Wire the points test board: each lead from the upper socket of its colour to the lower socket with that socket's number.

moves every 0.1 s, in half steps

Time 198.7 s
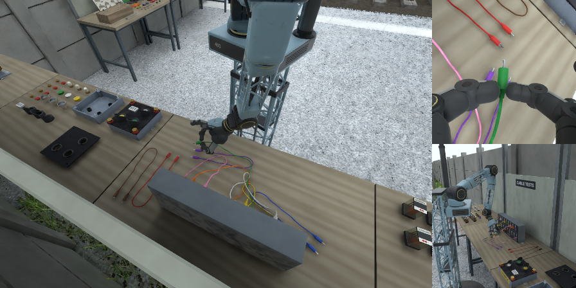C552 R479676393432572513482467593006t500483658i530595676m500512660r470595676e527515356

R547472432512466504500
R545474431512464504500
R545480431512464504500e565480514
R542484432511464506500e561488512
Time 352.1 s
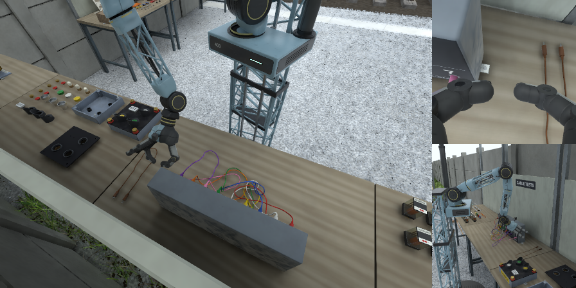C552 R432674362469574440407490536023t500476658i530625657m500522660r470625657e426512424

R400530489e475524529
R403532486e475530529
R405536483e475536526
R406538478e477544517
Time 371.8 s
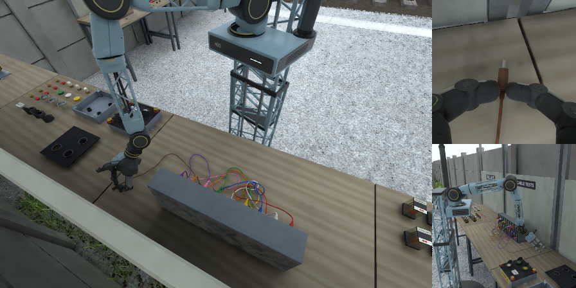C552 R382700351448574458429490570006t500483658i530612667m500512661r470611668e423537413

Ri500495504
R500498500r500495503
R503496502
R520482510i500503498r500496503
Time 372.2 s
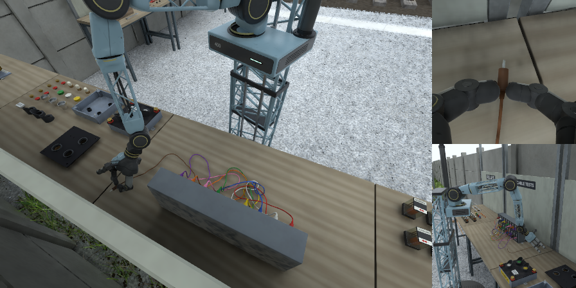C552 R383699352448574458429490570006t500483658i530607671m500512661r470606671e423537413

R543464520r500495503
R564450529
R577446534t500509495m500485491r500500499
R584448534t500511494m500483490r500500499
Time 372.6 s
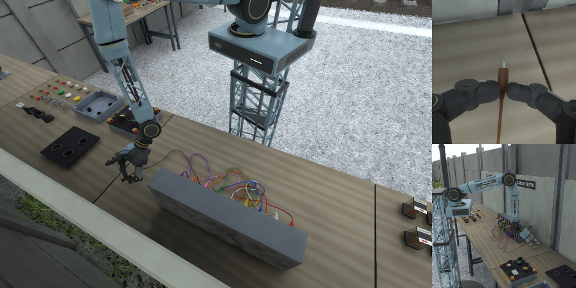C552 R397688358448574458429491570006t500483658i530606672m500512661r470603673e425527415

R589450535t500512493m500480488r500499500e522448494
R593452533t500513492m500479487r500495503e524450491
R595454530t500514492i500503498m500478486r500494503e526456489
R596456526t500514491m500478485r500496502e527462485
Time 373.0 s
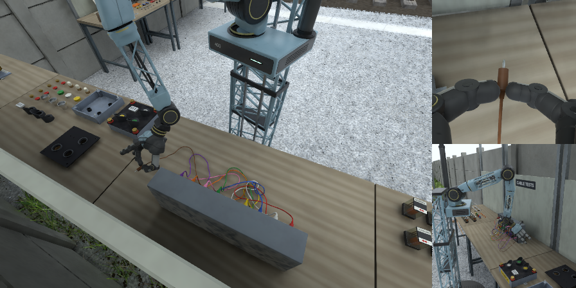C552 R417678365448574458429491570006t500483659i530606671m500512661r470599675e430516413

R596456523t500515491i500504497m500477485r500499500e530464480
R598460520502500501500m500476484
R601462517503498502500t500516490
R605464510508496503500i500503498m500475483r500499500
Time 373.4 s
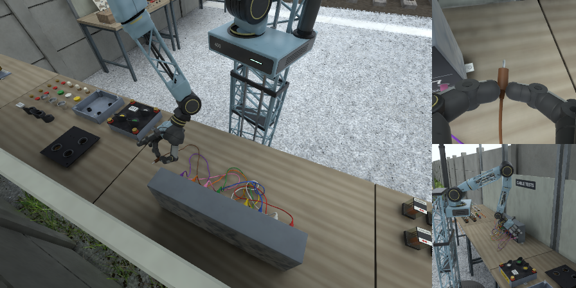C552 R438669369448574458429489569006t500483659i530606672m500512661r470599675e437509408

R606466506511496506500
R606472500511494509500t500517489m500474481r500498501
R608476494513494510500
R608480487514492511500i500502499m500473481r500498501
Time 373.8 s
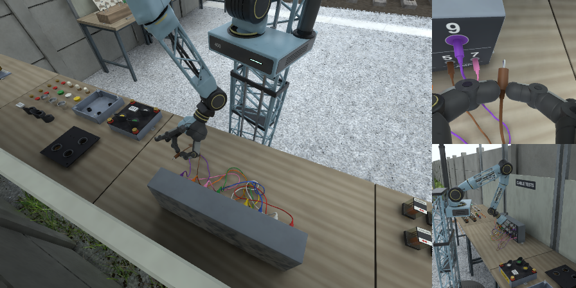C552 R460663369445574462427479565006t500483659i530607671m500512661r470597675e451505394

R610482481515492514500
R608488474516492515500
R603496468518492516500
R602502459517490518500
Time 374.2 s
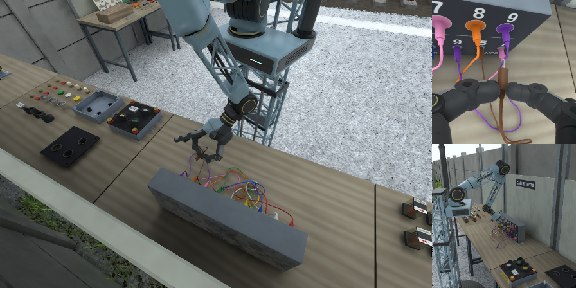C552 R482661364439572467426463556006t500483659i530608670m500512661r470596676e473507376

R601508451517488521500
R597516443517488521500t500516489i500499500m500475482r500498501
R590522438516488522500t500515490m500477484
R581526434515488524500i500498501e601556447
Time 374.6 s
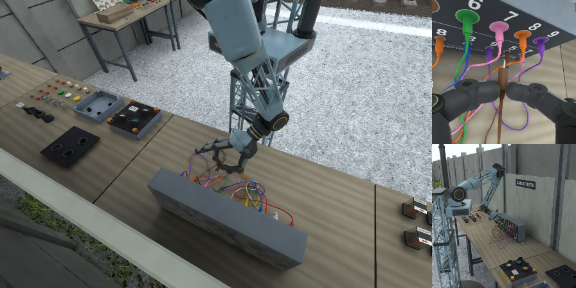C552 R502664351431565469429445544006t500483659i530607671m500512661r470594676e497514361

R573530428515488524500t500516489i500495503m500474482
R559534427512488524500t500517489i500494504m500473481
R544534430509488522500i500495503
R526526439505490519500i500498501
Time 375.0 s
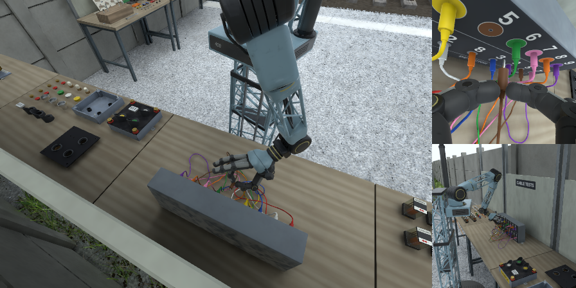C552 R514671336423555468437430533006t500483659i530601674m500512661r470594677e516527353

R509518449503492515500
R500510470503494510500
Rt500518488i500499500r500501500
R499500502t500517489m500474482r500501500
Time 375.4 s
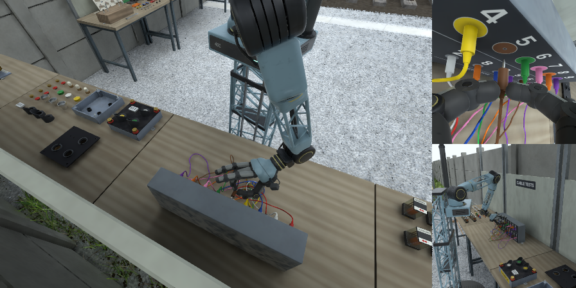C552 R514673330420550467440425530006t500483659i530600674m500512661r470594676e522532351

Rt500514492i500497501m500479487r500498501
Rt500510494i500494503m500484491r500496502
Rt500509495i500495502m500485492r500497501
R498500499r500499500
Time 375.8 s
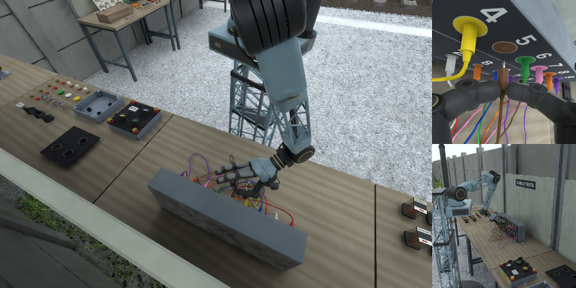C552 R514673330421550466440426530006t500483659i530595676m500512661r470592678e522532351

R496500495r500501499
R494500491501500498500
R493500490
R494500491t500510494r500502499
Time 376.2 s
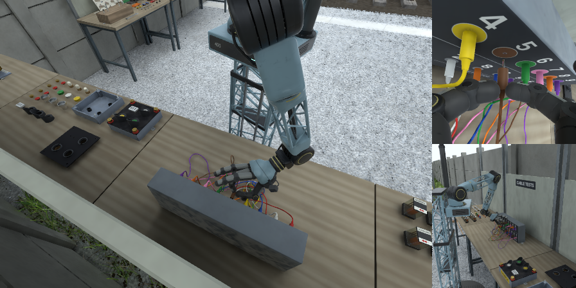C552 R513673328421551467440426530006t500483659i530594676m500512661r470593677e521532351

R494500491500502500500
R494500491m500484491
R494500491t500512493m500482489
R496500492t500514492m500479487
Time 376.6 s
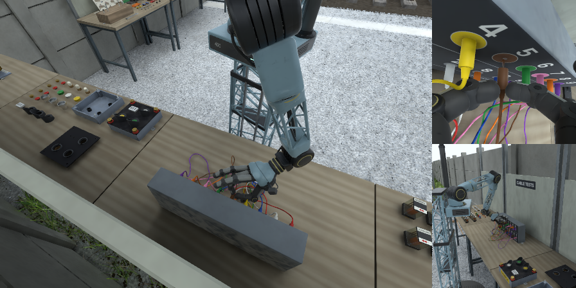C552 R512673326420551467440426530006t500483659i530594676m500512661r470594676e520532351

R496498492t500515491m500477485
R495498494t500517489m500475482
R500500500500500500500t500518488m500472480
hold
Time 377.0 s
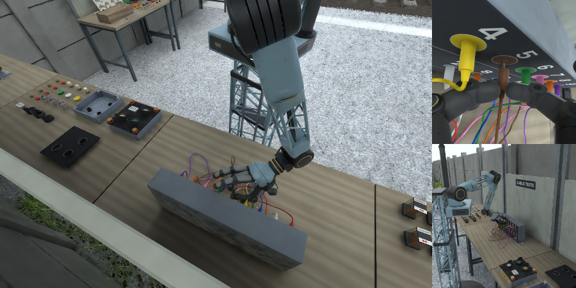C552 R512673326421551467440426529005t500483659i530594676m500512661r470594676e520532351

hold
Rt500519488
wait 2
R497496498
R496496495
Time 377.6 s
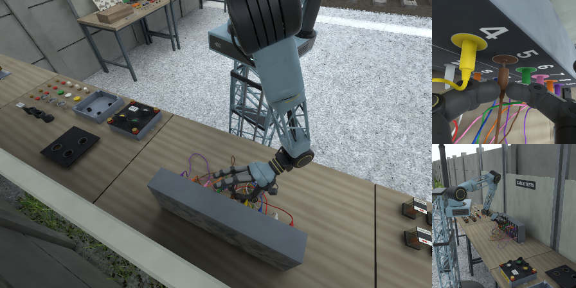C552 R512673326421551467440426529005t500483659i530594676m500512662r470594676e520532351

R495498496
R492502497
R494500495
R496498495
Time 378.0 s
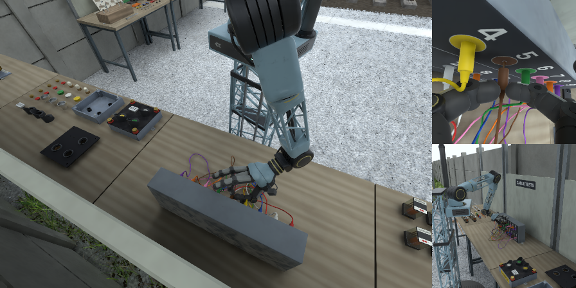C552 R512673326421551467440425529005t500483659i530594676m500512661r470594676e520532351

hold
R496498495498502499500
hold
hold
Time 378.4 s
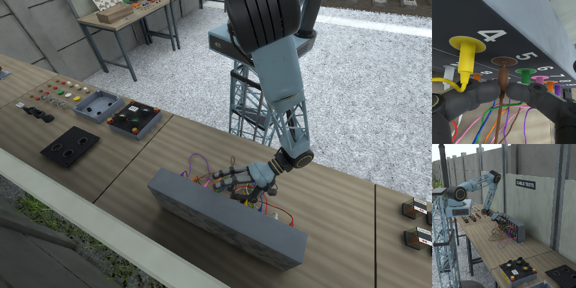C552 R512673326421551467440426529005t500483659i530594676m500512661r470594676e520532352

R495498494t500520487m500470479
R494496491m500470478
R493496487t500520486
R493498487r500501500
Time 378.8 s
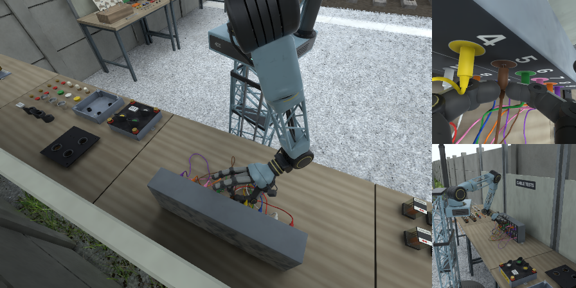C552 R511673325421551467440426529005t500483659i530594676m500512662r470594676e519531352

R494498491t500515490i500508496m500477484r500508496
Rt500505495i500519489m500493493r500520489
Rt500498498i500523486m500504498r500522486
Rt500498499i500520487m500506499r500521486
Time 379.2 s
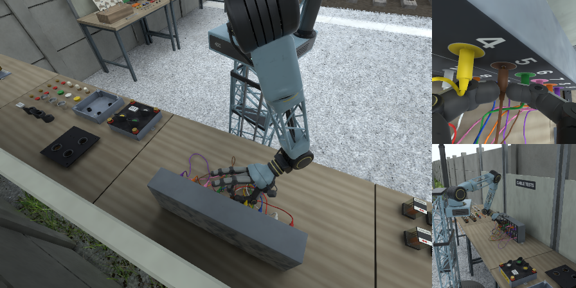C552 R511673324421551467440426529007t500483658i530613666m500513659r470613666e519531352

Rt500498499i500513490m500506500r500513490
Rt500498500i500509493r500508494
Rt500498500m500501500r500505496
hold
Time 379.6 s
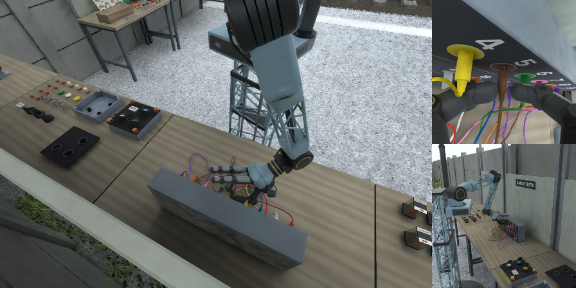C552 R511673324421551467440426529014t500480657i530625657m500518660r470624657e519531352

R499500502r500501499
R499502504
R500504507500504500500t500500501
R499506512500506500500t500501501m500499500
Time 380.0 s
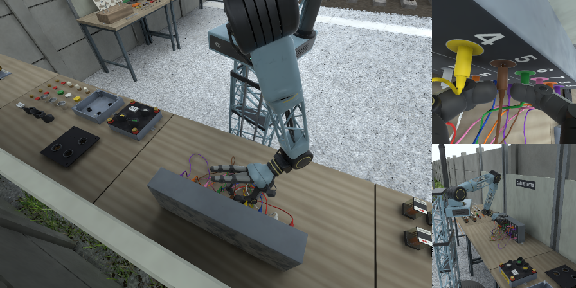C552 R511673325420551468440426530014t500480658i530625657m500517660r470625657e519532352

R497508513t500505500m500495500
R496510512500504500500t500505500
R498506509t500505500m500495500
R499502504t500504500m500495500
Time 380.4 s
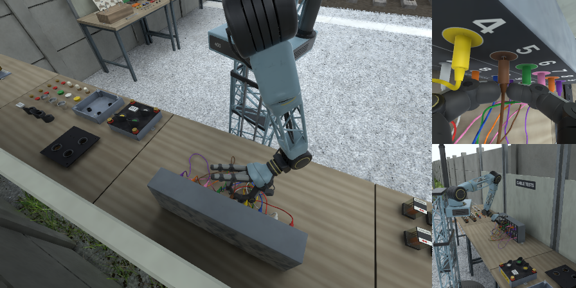C552 R510675327420551470441426532005t500484658i530625657m500513660r470625657e519533351

Rt500501500m500495500
Rt500501498m500496498r500499501
Rt500508495i500496503m500486492r500494505
Rt500515491i500493506m500478485r500493506
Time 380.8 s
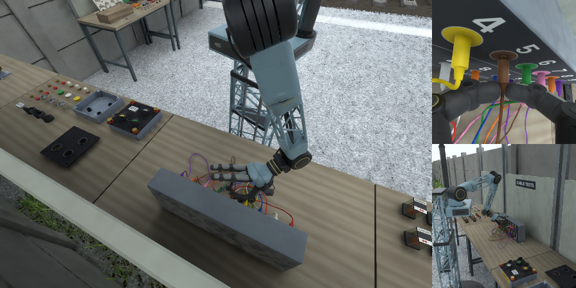C552 R510675327420551470441426532003t500484658i530623659m500510660r470622659e519533351

Rt500517489i500492507m500475482r500492506
R500498497t500515491i500492506m500477485r500492506
R498500496t500512493i500492506m500482488r500492506
R495500494t500513492i500492506m500479486r500492505
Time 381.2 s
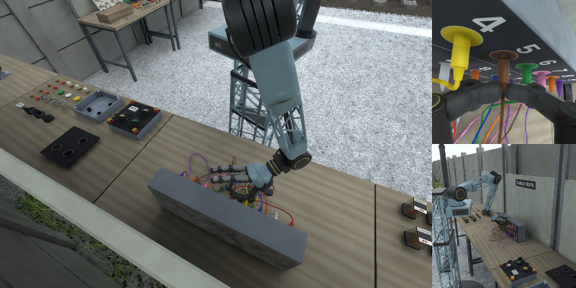C552 R510675327420551470441426531000t500486657i530613666m500509659r470613666e519534351

R491500488t500515491i500492505m500477484r500492505
R490500487t500517490i500492505m500475482r500492505
R489500484t500517490m500474482r500492505
R487500480i500494503r500492505
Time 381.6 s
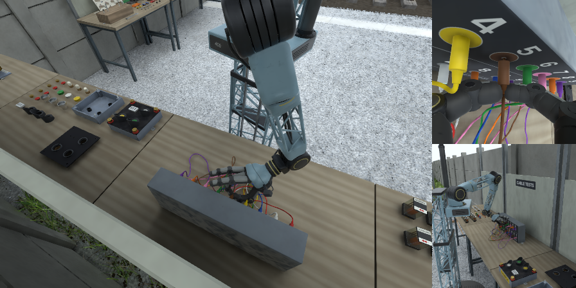C552 R509676327420551470441426531000t500487656i530605671m500509658r470603672e518534351

R485500476i500494503r500491504
R484498475
Ri500495503r500495502
Ri500495502
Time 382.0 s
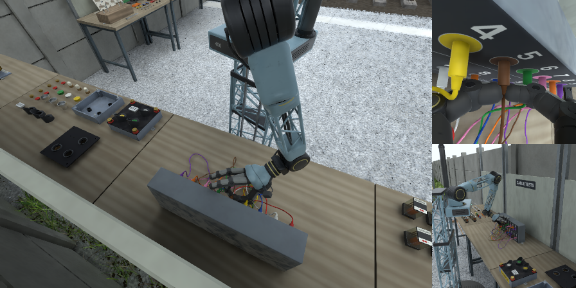C552 R508676326420551470441426531000t500487656i530599675m500509658r470595676e518534351

hold
hold
hold
R491498486t500514493i500502499m500477486r500503499
R494496491t500507497i500514493m500488494r500514493
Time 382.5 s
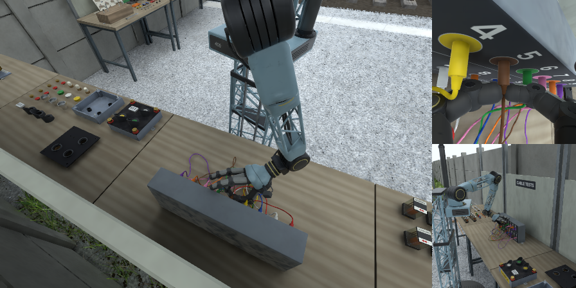C552 R509676326420551469441426531000t500487656i530596675m500509658r470596675e518534351

R498496493t500497501i500521488m500502500r500521488
R501496496t500494502i500517490m500508502r500516490
R501498498t500494502i500516489m500509502r500516489
R500500503t500495502i500512490m500508502r500512490
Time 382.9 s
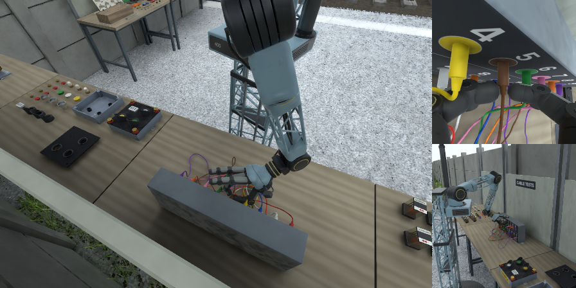C552 R509675326420551470441426531011t500482658i530618663m500516660r470618663e518533351

Rm500503501
Rt500499500
Rm500499500r500503497
Rt500501500r500503497
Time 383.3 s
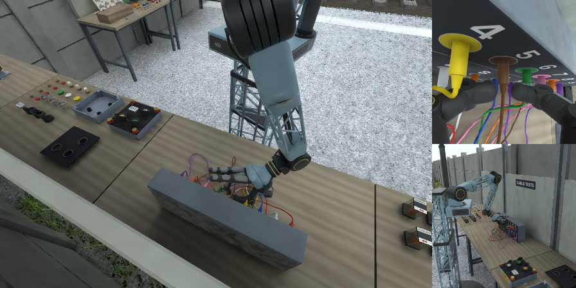C552 R509675326420551470441426532015t500480658i530625657m500518660r470619662e518533351

R504498505t500501500m500499500r500503497
R517486521
R531472542r500503497
R536454558r500503497
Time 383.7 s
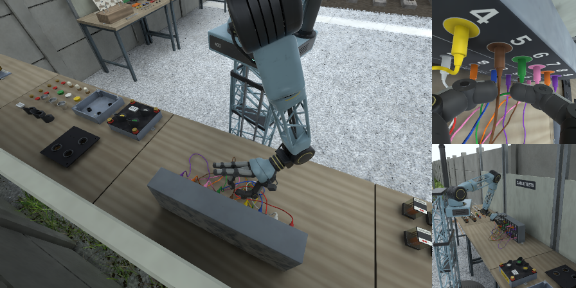C552 R514671332420551469441426531013t500481658i530625657m500517660r470617664e520531352

R533440568t500498500m500502500
R530430573500502500500t500495500m500505500r500505496
R528428575t500491500m500509500
R530430576t500489500m500511500
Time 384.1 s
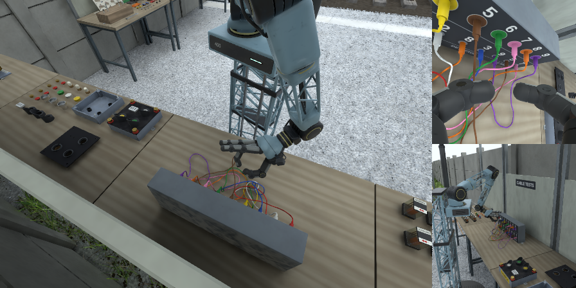C552 R520657347420552469440427532024t500475658i530625657m500523660r470619662e524519355

R532432577r500505496e515450517
R536434578r500505496e519456517
R537438576
R538444569
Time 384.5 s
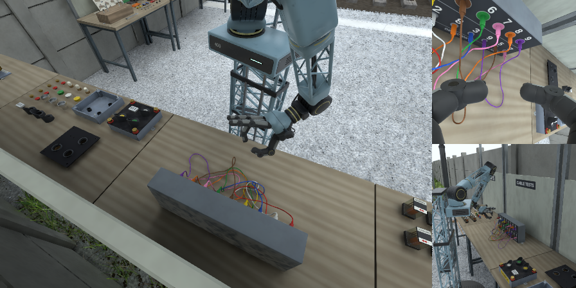C552 R528643364420552469440427532037t500469658i530625657m500529660r470624658e528509359

R535450560
R529458548
R523466535
R513480520
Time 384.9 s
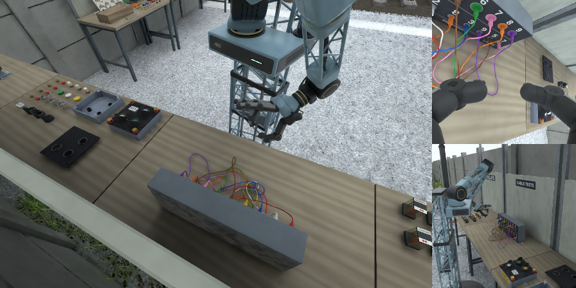C552 R534635373420552469440426532038t500468658i530625657m500530660r470625657e534502362

hold
R500500500502500501500
hold
hold
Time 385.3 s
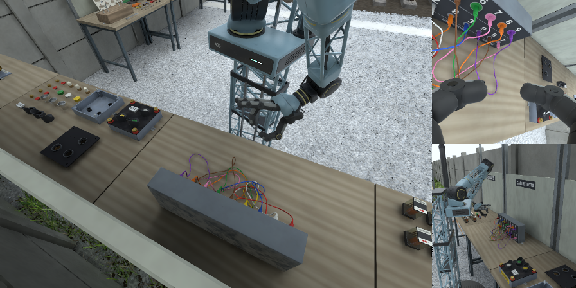C552 R534634373420551470441426531038t500468658i530625657m500530660r470625657e535502362

hold
hold
hold
hold
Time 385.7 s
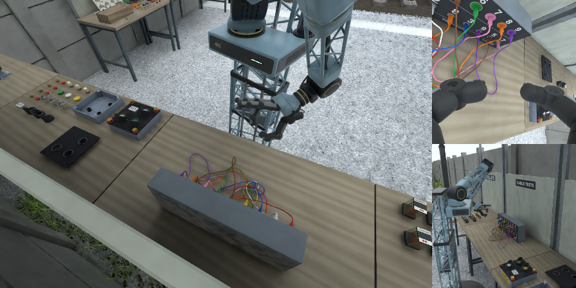C552 R534634373420551470441426531038t500468658i530625657m500530660r470625657e535502362

hold
hold
hold
